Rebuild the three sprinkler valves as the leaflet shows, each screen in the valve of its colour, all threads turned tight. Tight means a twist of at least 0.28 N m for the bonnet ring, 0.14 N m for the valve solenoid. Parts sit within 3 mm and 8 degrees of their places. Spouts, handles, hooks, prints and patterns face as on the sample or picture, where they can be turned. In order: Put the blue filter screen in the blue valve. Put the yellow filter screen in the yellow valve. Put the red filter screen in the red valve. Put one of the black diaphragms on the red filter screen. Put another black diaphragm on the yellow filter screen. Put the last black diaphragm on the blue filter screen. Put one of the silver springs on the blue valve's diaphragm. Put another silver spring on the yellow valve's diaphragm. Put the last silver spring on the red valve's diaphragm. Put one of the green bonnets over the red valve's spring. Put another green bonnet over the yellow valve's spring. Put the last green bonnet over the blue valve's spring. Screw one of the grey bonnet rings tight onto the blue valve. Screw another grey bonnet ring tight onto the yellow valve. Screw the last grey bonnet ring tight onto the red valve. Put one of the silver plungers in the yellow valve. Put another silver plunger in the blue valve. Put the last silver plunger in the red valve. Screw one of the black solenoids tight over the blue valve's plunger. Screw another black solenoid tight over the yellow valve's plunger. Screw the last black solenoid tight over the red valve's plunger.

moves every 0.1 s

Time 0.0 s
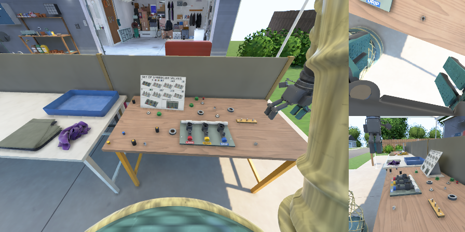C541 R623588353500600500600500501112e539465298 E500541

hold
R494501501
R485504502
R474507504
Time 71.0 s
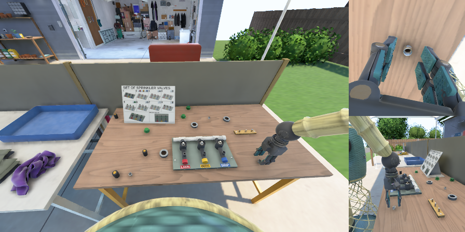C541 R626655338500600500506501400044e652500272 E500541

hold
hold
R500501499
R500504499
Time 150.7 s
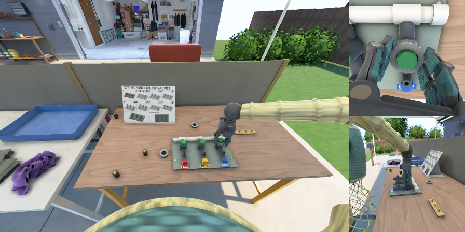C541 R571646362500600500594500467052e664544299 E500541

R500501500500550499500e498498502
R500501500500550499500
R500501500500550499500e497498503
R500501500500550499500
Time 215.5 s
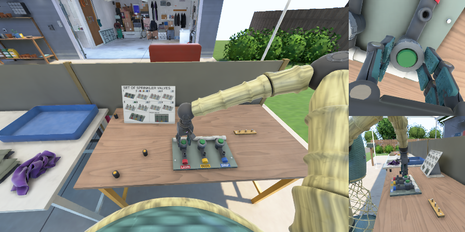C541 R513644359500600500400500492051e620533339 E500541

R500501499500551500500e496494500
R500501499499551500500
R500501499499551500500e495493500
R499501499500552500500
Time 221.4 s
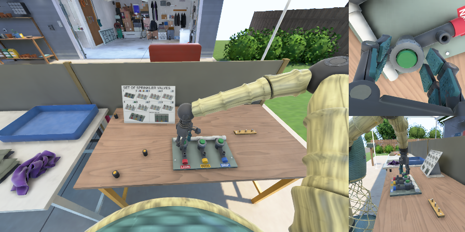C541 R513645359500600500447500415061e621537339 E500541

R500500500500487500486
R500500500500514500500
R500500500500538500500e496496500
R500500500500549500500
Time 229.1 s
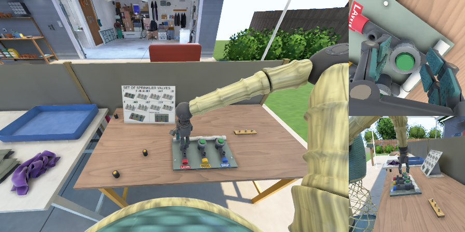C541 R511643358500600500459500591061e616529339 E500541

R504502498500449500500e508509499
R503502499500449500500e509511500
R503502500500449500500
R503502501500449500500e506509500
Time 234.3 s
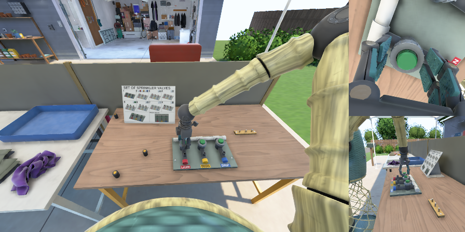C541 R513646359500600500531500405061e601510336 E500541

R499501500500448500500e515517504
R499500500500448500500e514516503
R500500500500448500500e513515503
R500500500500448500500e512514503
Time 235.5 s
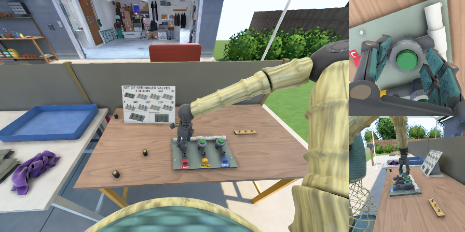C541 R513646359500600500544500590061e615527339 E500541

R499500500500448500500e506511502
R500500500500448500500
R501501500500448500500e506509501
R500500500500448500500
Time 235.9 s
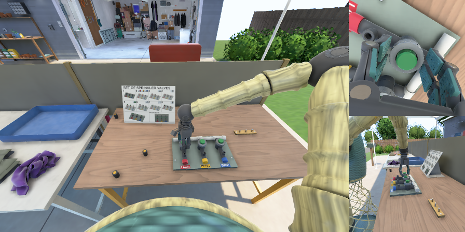C541 R513646359500600500467500594061e617531339 E500541

R499500500500449500500e505508501
R499500500500450500500
R500500500500451500500e506507500
R500500500500450500500e507508500
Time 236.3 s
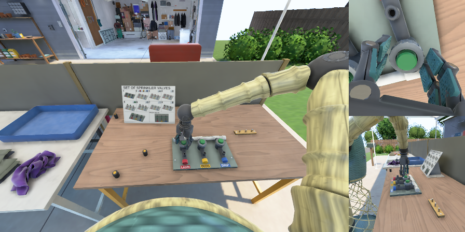C541 R513647359500600500415500553061e619534340 E500541

R500500499500450500500
R500500500500450500500e503507501
R499499500500450500500
R500500500500451501500e504507500
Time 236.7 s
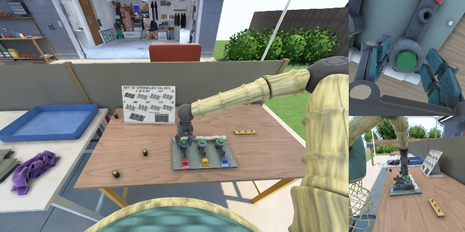C541 R513646359500600500404500471061e620537340 E500541

R500500500500451500500e505508500
R500501500500450500500
R500500500500453500500e503505500
R500499500500469500500
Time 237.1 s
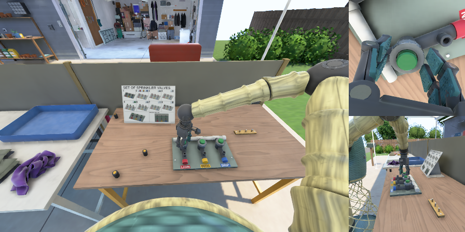C541 R513646359500600500449500414061e622539340 E500541

R500500500500490500486
R500500500500518500500e500499500
R499500500500539500500
R500500500500548500500e497496500
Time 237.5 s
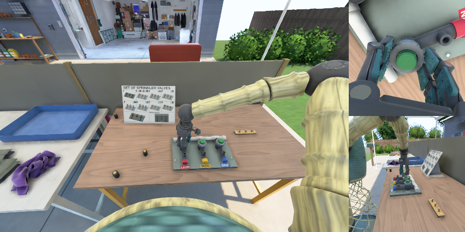C541 R513647359500600500434500425051e621539340 E500541

R500500500500550500500
R500500500500551500494e497494499
R500500500500551500500e496496500
R500500500500550500500
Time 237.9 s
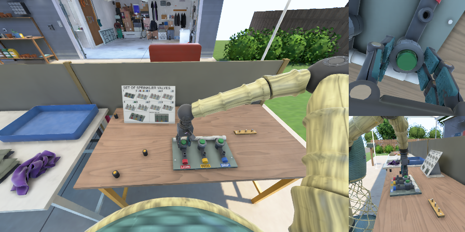C541 R513646359500600500402500482051e621537340 E500541

R500500500500550500500e495494500
R500500500500550500500
R500500500500550500500e495495500
R500500500500550500500
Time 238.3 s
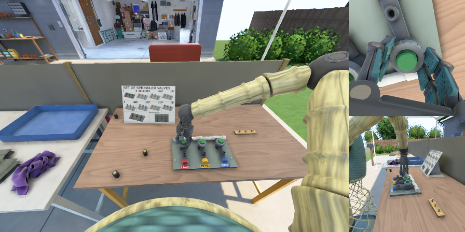C541 R513647359500600500422500562051e619534340 E500541

R500500500500550500500e495495500
R500500500500550500500
R500500500500550500500e495493499
R500500500500550500500
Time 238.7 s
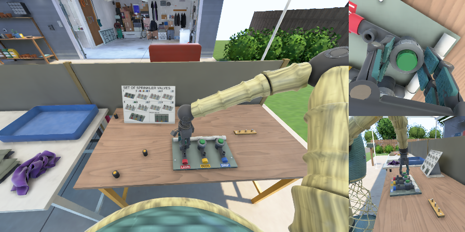C541 R513647359500600500486500599051e617530339 E500541

R500500500500550500500e494493500
R500500500499550500500
R500500500499550500500e495492499
R500500500499551500500e495492499
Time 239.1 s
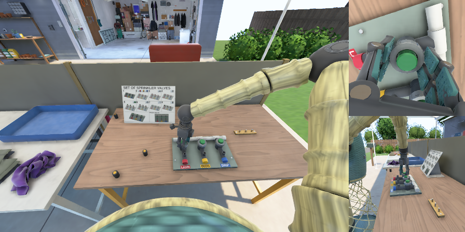C541 R513647359500600500558500582051e614526339 E500541

R500500500500552500500e494491499
R500500500500553500500
R500500500500553501500e493490498
R500500500500552501500
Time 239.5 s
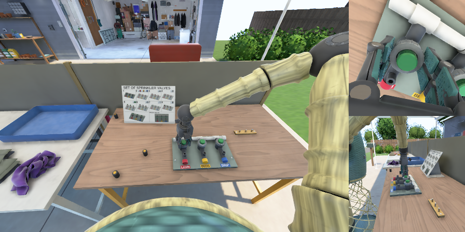C541 R513647359500600500599500516051e611522338 E500541

R500500500500552501500e492489498
R500500500500552501500e493489497
R500500500500552501500e492489497
R500500500500552501500e490487497
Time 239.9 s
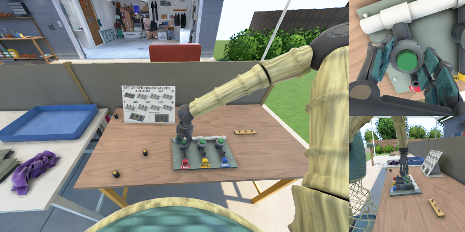C541 R513647359500600500581500441051e607516337 E500541

R500500500500553500500e488486497
R500500500500553500500
R500500500500551500500e486484496
R500500500500534500500
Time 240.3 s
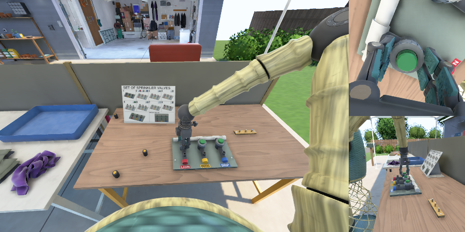C541 R513647359500600500524500403051e601510336 E500541

R500500500500514500500
hold
hold
R500500500500498500510
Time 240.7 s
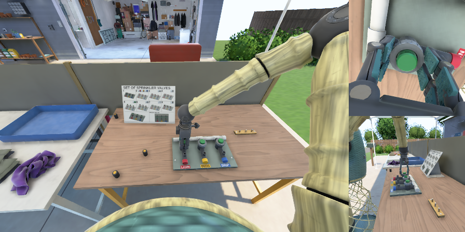C541 R513647359500600500503500400051e600508336 E500541

R500500500500493500500
R500500500500476500500e509509502
R500500500500458500500e514515504
R500500500500451500500e515516504
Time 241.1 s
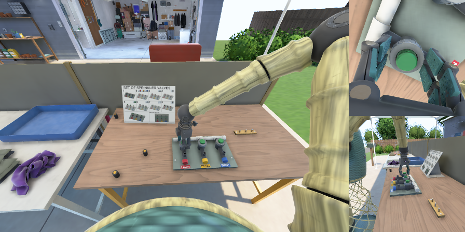C541 R513647359500600500537500407061e603512337 E500541

R500500500500450500500e514516503
R500500500500450500500
R499500500501449500500e511513502
R500500500501449500500
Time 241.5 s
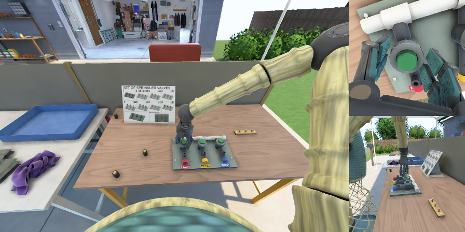C541 R513647359500600500587500450061e608518338 E500541

R500500500500450500500e510513502
R500500500500450500500e510513502
R500501500500449500500e509513502
R500500500500449500500e507511502
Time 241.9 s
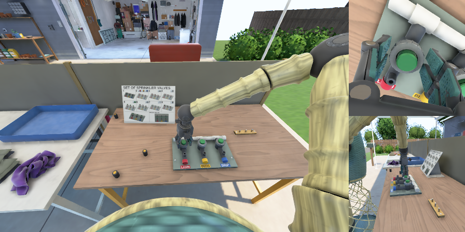C541 R513647359500600500594500534061e612523338 E500541

R499500500500450500500e507511502
R499500500500450500500
R500500500500453500500e505509501
R500500500500468500500
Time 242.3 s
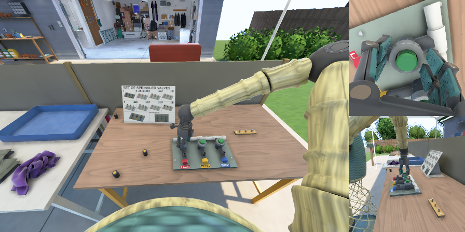C541 R513647359500600500554500584061e615527339 E500541

R500500500500488500483
R500500500500509500500
R500500499500524500500e497498500
R500500500500530500500
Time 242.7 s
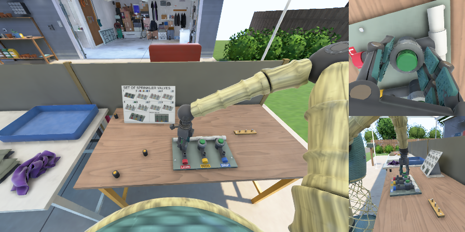C541 R513647359500600500552500586051e615527339 E500541

R500500500500530500500e496495499
R500500500500525500491
R500500500500520500500
R500500500500517500500e497496500
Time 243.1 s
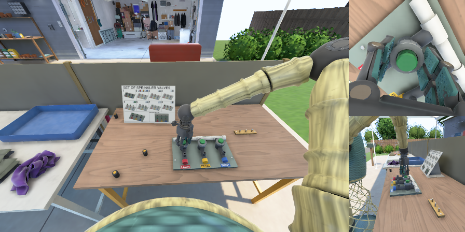C541 R513647359500600500579500561051e613525339 E500541

R500500500500516500500
R500500500500513500500e498498500
R500500500500495500500
R500500500500490500500
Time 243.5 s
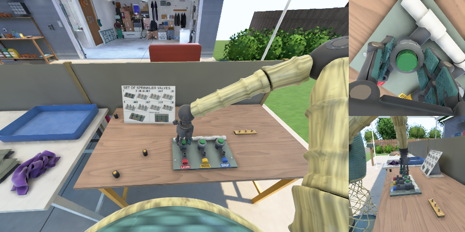C541 R513647359499600500585500552051e613524339 E500541

hold
hold
hold
R500500500500503500500
R500500500500507500500
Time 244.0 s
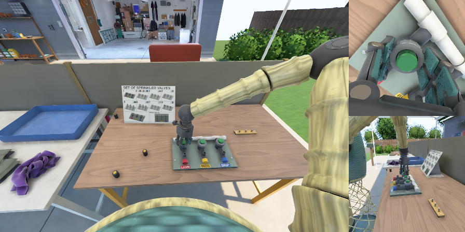C541 R513647359500600500584500554051e613524339 E500541

R500500500500507500500
hold
hold
R500500500500502500510
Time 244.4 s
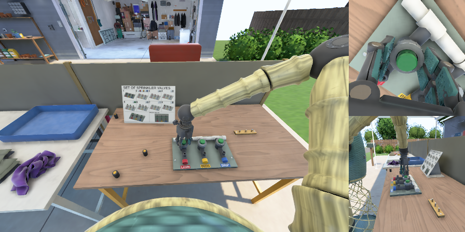C541 R513647359499600500587500550051e613524338 E500541

hold
hold
hold
R500498500
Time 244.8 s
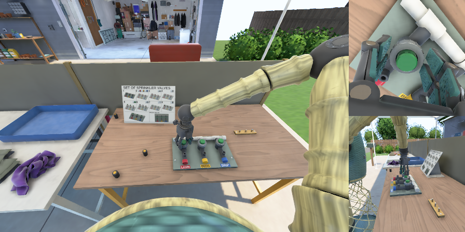C541 R513647359499600500587501549061e613524338 E500541

R500491500e503498497
R501482500500500499500e506494493
R509475503e513491487
R520474508e523491481
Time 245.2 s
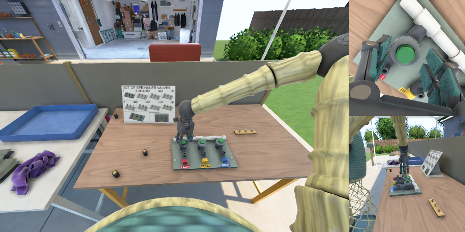C541 R515640359500600500587500548061e616521335 E500541

R533482514e532498478
R544492518500500500462e537506476
R548500520e538510476
R549503520e535512477
